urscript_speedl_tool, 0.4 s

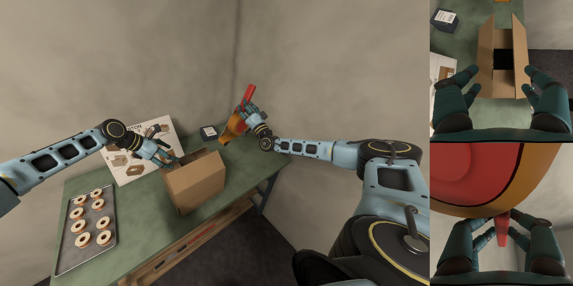R 139 288 644, -37 -36 85, -74 -44 -51, 15, tips 18 -15 130, 19 16 131, -19 16 131, -19 -15 130. L -185 408 426, 53 77 37, 57 0 -82, 74, tips 19 45 131, 19 -45 132, -19 -45 131, -19 45 131. Base. Head -27 38. Camera 721, 0 63 78, 100 0 0

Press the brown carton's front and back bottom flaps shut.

speedl(in_tool([0.178, -0.065, -0.080, 0.00, 0.00, 0.00]), a=5) # right
rq_move(254) # right
set_thumb([0.000, 0.000, 0.000]) # right
set_index([0.000, 0.000, 0.000]) # right
set_middle([0.000, 0.000, 0.000]) # right
set_ring([0.000, 0.000, 0.000]) # right
speedl(in_tool([-0.091, 0.001, 0.146, 0.00, 0.00, 0.00]), a=5) # left
rq_move(85) # left
set_thumb([0.000, 0.000, 0.000]) # left
set_index([0.000, 0.000, 0.000]) # left
set_middle([0.000, 0.000, 0.000]) # left
set_ring([0.000, 0.000, 0.000]) # left
set_base([0.000, 0.000, 0.000])
set_head([0.00, 0.00])
